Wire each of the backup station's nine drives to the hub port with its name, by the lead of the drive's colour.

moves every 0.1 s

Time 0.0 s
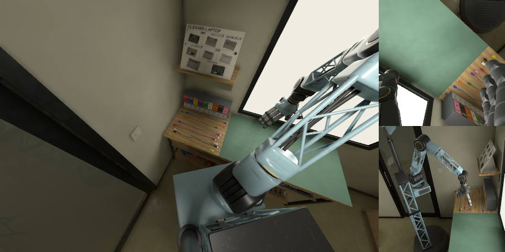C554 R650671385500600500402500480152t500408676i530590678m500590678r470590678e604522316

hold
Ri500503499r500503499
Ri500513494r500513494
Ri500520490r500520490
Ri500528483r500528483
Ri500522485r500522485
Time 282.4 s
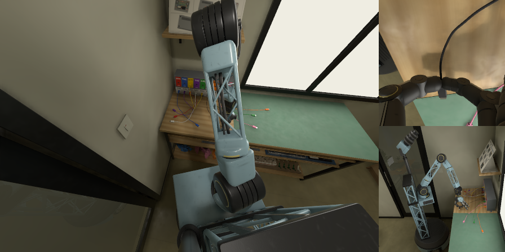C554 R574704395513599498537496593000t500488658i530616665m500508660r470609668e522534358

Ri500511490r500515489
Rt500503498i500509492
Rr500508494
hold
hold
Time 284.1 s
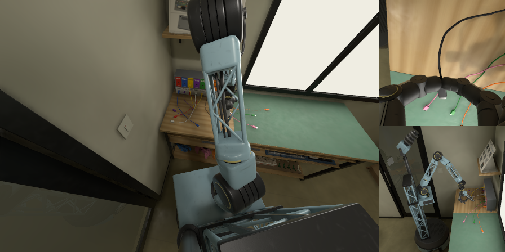C554 R572683413514599502491499600000t500487658i530626655m500508661r470624657e519527348

R499490535499464498500e519499504
R499491535499464499500e520499505
R499491535499463499500
R499491535500463498500
R499490535500464498500
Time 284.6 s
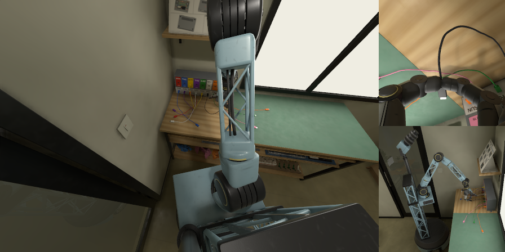C554 R572679431513599509432502574000t500487658i530626655m500508661r470624657e529526350

R500490535500464498500
R500491535500464499500
R500492536501465499500
R502496542501469499500e523510515
R503502548501474499500
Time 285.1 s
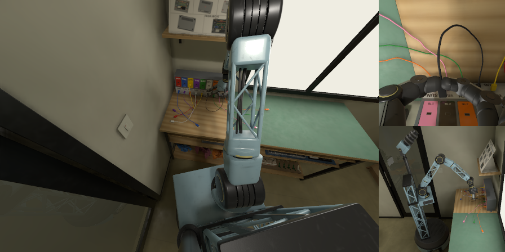C554 R572675451508598515403504523000t500487658i530626655m500508661r470624657e542529356

R505511551501485500500
R507515548501494500500
R506514537
R503510524
R502504511
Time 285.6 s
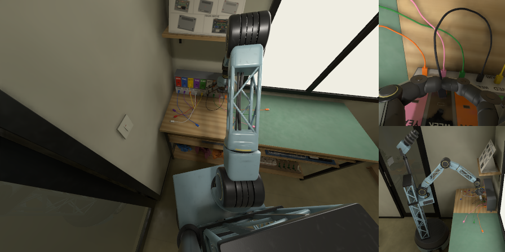C554 R575681469507598516401504513000t500487658i530626655m500508661r470624657e547541369

R501501503501501500500
hold
hold
R502497504500500501500
R504495507
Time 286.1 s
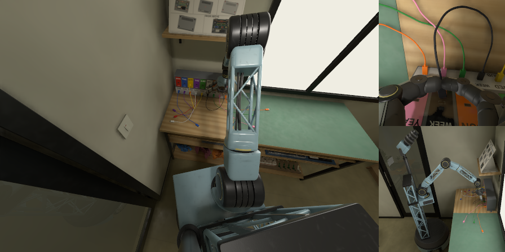C554 R576680471506598517401504514000t500487658i530626655m500508661r470624657e548542370

R504497508499500501500
R502501507
R501503506
R501503504
R501501503
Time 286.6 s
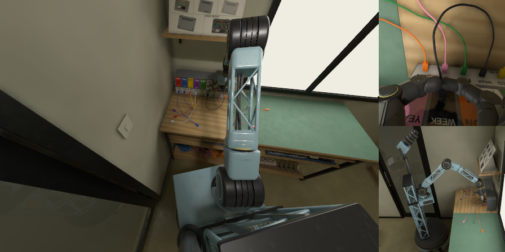C554 R576681474505599516401503514000t500487658i530626655m500508661r470624657e549545372

R500500503
R501500503
R500500503
R498499504
R495498504
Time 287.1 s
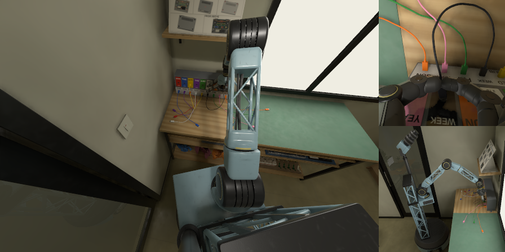C554 R576681475505599516401503514000t500487658i530626655m500508661r470624657e549545372

R494498505
R495498505
R497499505
hold
hold
R499499506
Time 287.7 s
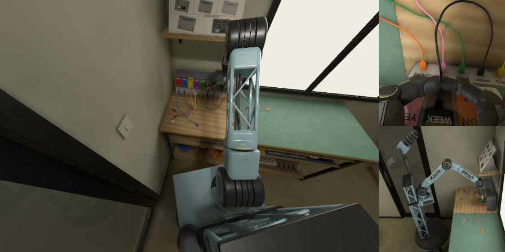C554 R575681475506599516401503514000t500486658i530626655m500508661r470624657e548546373

R499499508
R499499510
R500500512
R500500513
R499500514
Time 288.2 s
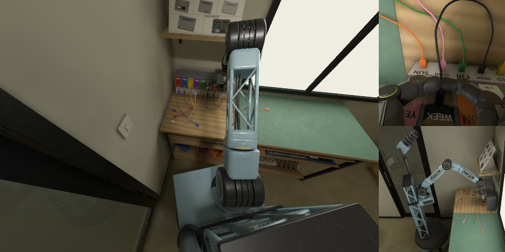C554 R575681477506599515401503515000t500486658i530626655m500508661r470624657e549547374

hold
hold
R499500505
R498500501
R498501500
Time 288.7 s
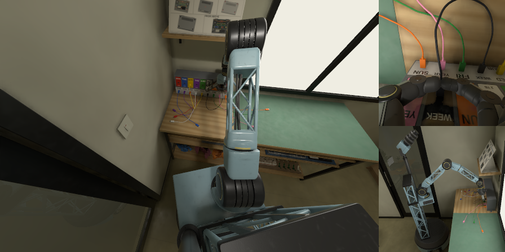C554 R575681477506598516401503515000t500486658i530626655m500508661r470624657e548546373

hold
hold
hold
R499500500t500501500i500499501m500503499r500501499
Rt500497500m500508499
R499500499t500494500m500512499
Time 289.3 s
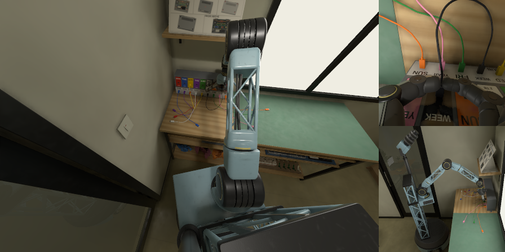C554 R575681476506599516401503514004t500485658i530625656m500512660r470624658e548546373

Rt500492500i500499501m500509500
Rt500495500m500504501
Rt500498500
R500499499t500501500m500499500
R499491494t500501500
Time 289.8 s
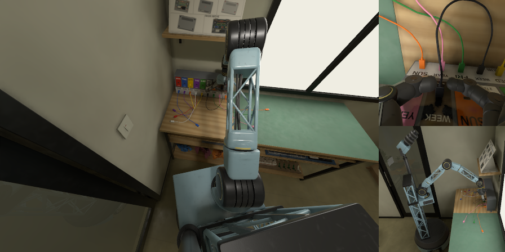C554 R575681476505599516401503514015t500480658i530625657m500518660r470624658e548546373

R498482486e495484486
R495477469e493472474
R490481452500499500500e493465465
R481490446499494501500e495465463
R470499449499488501500
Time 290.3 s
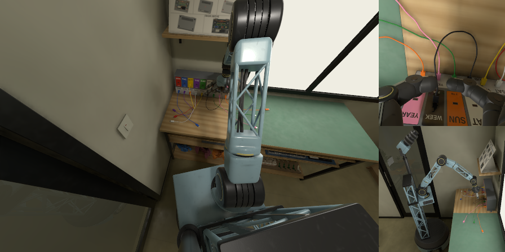C554 R569672457504599517400502509014t500480658i530625657m500518660r470624658e546532360

R457510460499480501500
R447515469499474500500
R443516474498472501500
R443517475498471501500
R444516475498471501500
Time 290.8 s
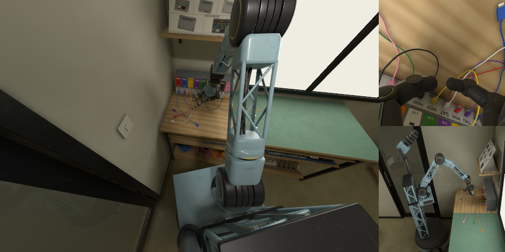C554 R542680441496599515407502463014t500480658i530625657m500518660r470624658e545526352

R443516475498471501500
R443517474498471501500e494503504
R443517474499471501500e492504505
R443517474499471501500e491506507
R443517475498471501500e490508509
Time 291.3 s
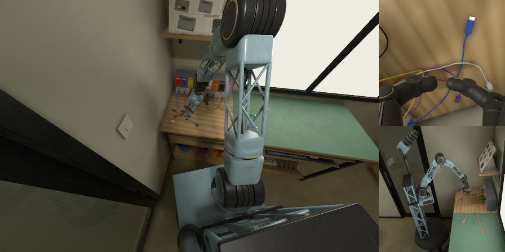C554 R512688428489599509437500422014t500480658i530625657m500518660r470624658e541528354

R444517475498471501500
R443516475498471500500
R443516474498471500500
R445518476498472500500
R457525481499478500500
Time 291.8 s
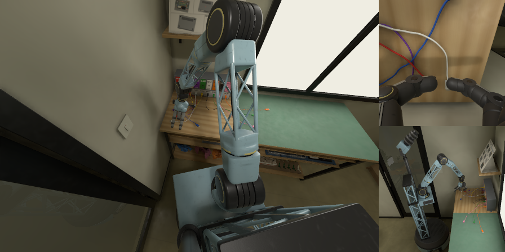C554 R484697416487599499483497401014t500480658i530625657m500518660r470624658e533534360

R471531487500485500500
R485530493500492501500
R495522498
R500511500
hold
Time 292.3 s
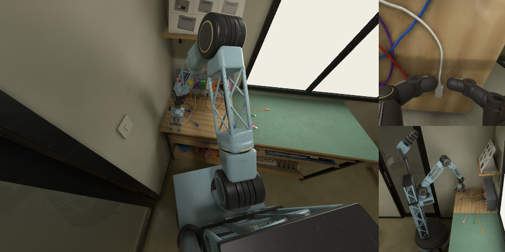C554 R478708413487599498493497400014t500480658i530625657m500518660r470624658e528542367

hold
hold
hold
hold
R500501500500501500500
R498503500500502500500
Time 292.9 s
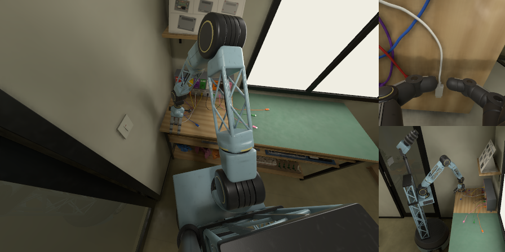C554 R478709413487599498492497400014t500480658i530625657m500518660r470624658e528542367

R497504501499503500500
R497505501499504500500
R498505501500503500500
R499504500
R500503500
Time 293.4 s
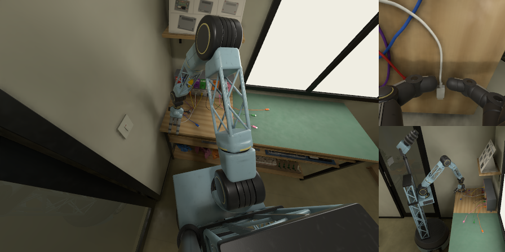C554 R477711414487599498488497401014t500480658i530625657m500518660r470624658e526544368

R501504500
R500504500
R500504499
R500503500
R500503500
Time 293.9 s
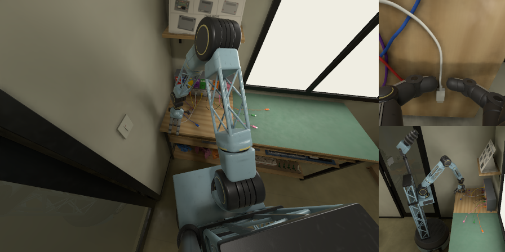C554 R477712414487599498488497401014t500481657i530625657m500518660r470624658e525545369

R500500500
hold
Rt500499501
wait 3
R497500501
R495500501500501500500
R493500501t500499501
R494500501
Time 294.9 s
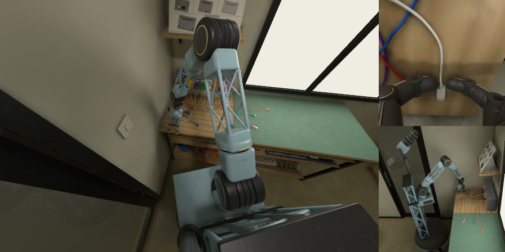C554 R476712414487599498487497401014t500481658i530625657m500518660r470624658e524545369

hold
hold
hold
Rt500503500m500497500r500501499
Rt500505500m500495500
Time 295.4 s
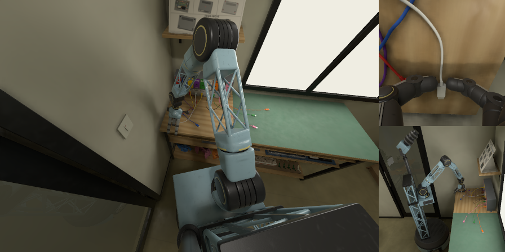C554 R475712414487599498487497401011t500482658i530625657m500516660r470623658e524545369

hold
Rt500504500m500495500
Rt500503500m500495500
Rt500503500m500495500
Rt500504500m500495500
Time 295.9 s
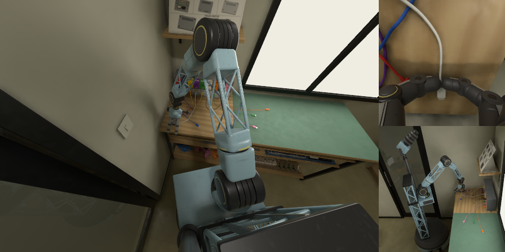C554 R475712414487599498487497401000t500487658i530625657m500509660r470623659e524545369

Rt500504500m500499500
Rt500504500
Rt500503498i500498502m500494497r500501499
Ri500496503r500499500
Rr500499501
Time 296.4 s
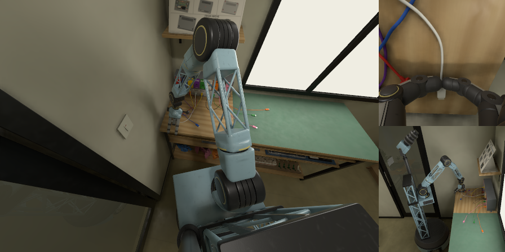C554 R475712414487599498487497401000t500488658i530622660m500509660r470620661e524545369

R500500500
R500497500i500498502
R500492500i500498502r500501499
R500486500m500494497
R500482500i500497502m500493497r500499501
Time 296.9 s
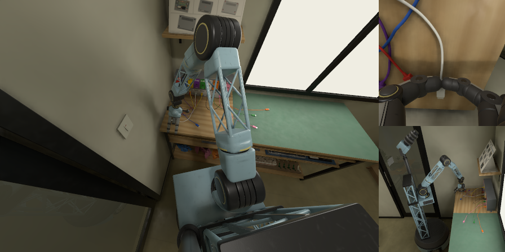C554 R475708414487599498487497401000t500488658i530619662m500509660r470621661e525543368

R500482500t500504498i500496503m500492496r500497502
R500486500t500504497i500495504m500492495r500496503
R500493499t500505497i500494504m500491495
Rt500506496i500494504m500490494r500494504
Rr500493505
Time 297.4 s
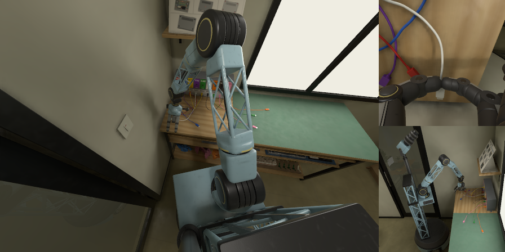C554 R475704414487599498487497401000t500488658i530611667m500508660r470615665e526540365

Rt500507496i500496503m500489494r500493505
Ri500506496m500488493r500507495
Ri500516487r500515488
Ri500516487
hold
